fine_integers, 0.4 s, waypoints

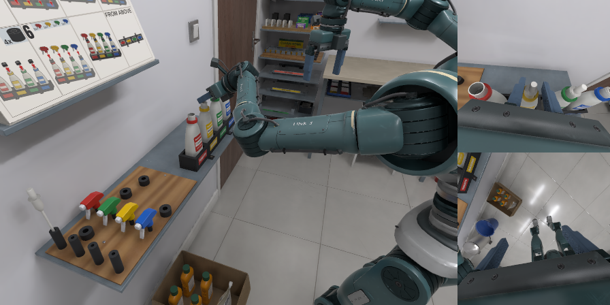R 411 69 355, 0 0 -100, 0 -100 0, 110. L 707 327 218, 71 42 -57, 50 -86 -1, 34. Base. Camera -149 705 611, 72 -41 -56, -49 -87 1
41112,6860,35500,-31407,23,-19,11000,70729,32723,21771,-24996,-6676,-12962,3354,0,0,0

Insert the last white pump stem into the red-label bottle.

41094,6877,35456,-31408,20,-18,11000,69543,32241,22771,-24963,-6696,-13049,3421,-63,14,-4
